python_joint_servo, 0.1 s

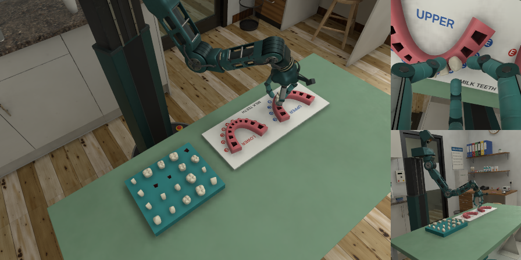R joints -9 24 92 28 -87 140, 537 126 70, 0 0 -100, -57 -82 0, 35, tips 0 -25 152, 23 14 153, -22 13 152. Torso joints 716. Base. Camera 702 -605 776, -39 48 -78, 83 56 -7
arm.servo_j([-0.162, 0.427, 1.610, 0.481, -1.516, 2.445])
arm.gripper.move(0.035)
arm.move_thumb(0.000, -0.025, 0.152)
arm.move_index(0.023, 0.014, 0.153)
arm.move_middle(-0.022, 0.013, 0.152)
torso.move(0.716)
base.move(0.000, 0.000, 0.000)

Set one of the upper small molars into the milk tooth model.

arm.servo_j([-0.127, 0.434, 1.666, 0.499, -1.577, 2.455])
arm.gripper.move(0.034)
arm.move_index(0.022, 0.012, 0.152)
